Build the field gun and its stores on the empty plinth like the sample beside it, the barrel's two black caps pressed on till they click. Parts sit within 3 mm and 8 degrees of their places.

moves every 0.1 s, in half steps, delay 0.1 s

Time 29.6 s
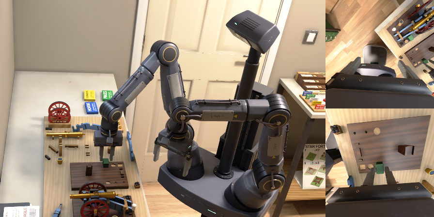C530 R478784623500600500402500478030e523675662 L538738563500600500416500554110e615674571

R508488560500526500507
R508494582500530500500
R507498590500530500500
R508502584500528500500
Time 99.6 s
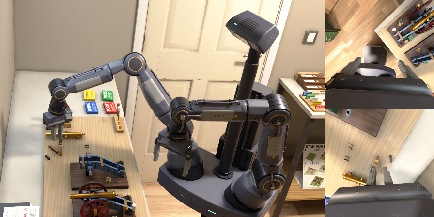C530 R424778639500600499428500431019e494695666 L537738563500600500416500554110e615674571

R488544514500490502500
R497528507500496502500
hold
R504500499
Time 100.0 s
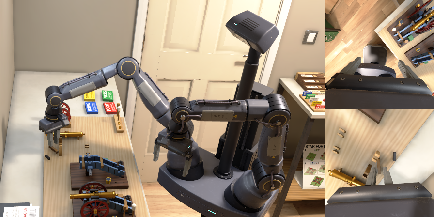C530 R420788643500600500434500424019e489700668 L537738563500600500416500554110e615674571

hold
hold
R502514502
R502530502
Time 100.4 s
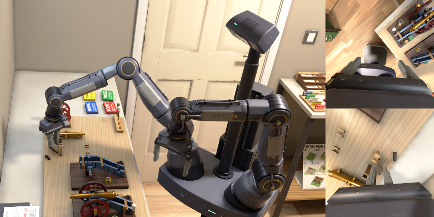C530 R420789642500600500434500424019e489700668 L538738563500600500416500554110e615674571

R502534502
R502522500
R502510500
R502502500
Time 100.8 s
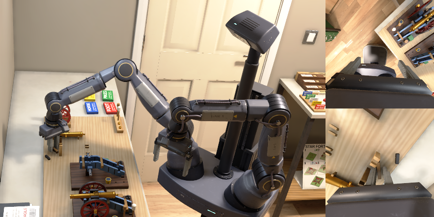C530 R420795643500600500434500424019e487703668 L537738563500600500416500554110e615674571

hold
R502498502500500500481
hold
hold
hold
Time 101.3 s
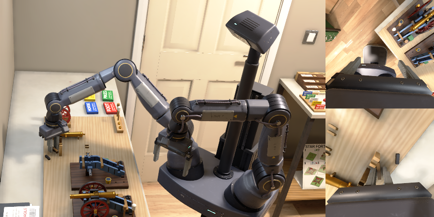C530 R420796643500600500434500424012e486703668 L538738563500600500416500554110e615674571

hold
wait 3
R504476499
R504450499
R504422497500502500500
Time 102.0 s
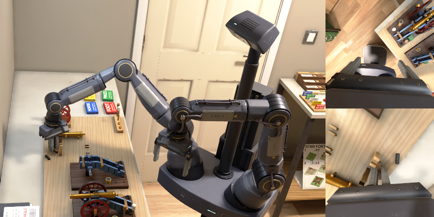C530 R420794643500600500434500425009e487702668 L537738563500600500416500554110e615674571

R507408495500504500500
R516398485500510500500
R526400475500514500500
R538404463500516500500e537464492
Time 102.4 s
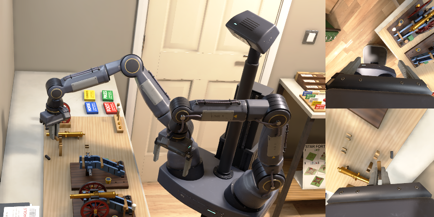C530 R422776641500600500432500427009e493695666 L538738563500600500416500554110e615674571

R549416455500518500500
R559428452500518500500
R568434446500518500500
R578446444500518498500
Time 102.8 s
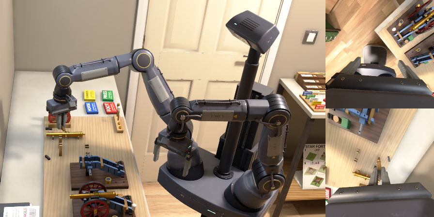C530 R431758632499600500423500436009e502687664 L538738563500600500416500554110e615674571

R584458445500518498500
R591472450498518500500
R596482456498518500500
R601494463500518500500
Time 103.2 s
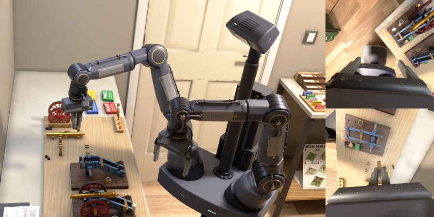C530 R449749620500600500415500448009e515679662 L537738562500600500416500554110e615674571

R602508469500518498500
R599522475500518498500
R598536482500518498500
R591550489500518500500
